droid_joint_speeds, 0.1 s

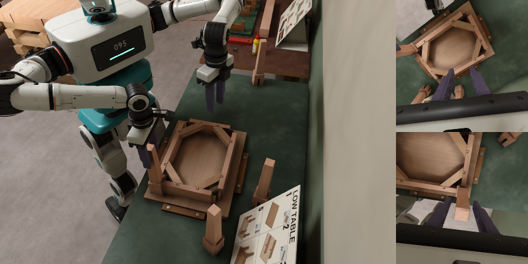R joints 118 31 -118 106 -70 72 35, 431 -131 999, 0 1 -100, 52 -86 -1, 59. L joints 111 30 -96 91 -72 95 -112, 475 127 1093, 0 0 -100, -12 99 0, 41. Torso joints 398. Base. Camera 989 -424 1765, -50 46 -73, 69 72 -3

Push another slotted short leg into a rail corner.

[0.34, 0.15, 0.25, 0.02, 0.33, 0.42, -0.08, 0.54, 0.00, -0.01, 0.00, -0.01, 0.00, 0.00, 0.00, 0.68, 0.000, 0.000, 0.000, 0.00]
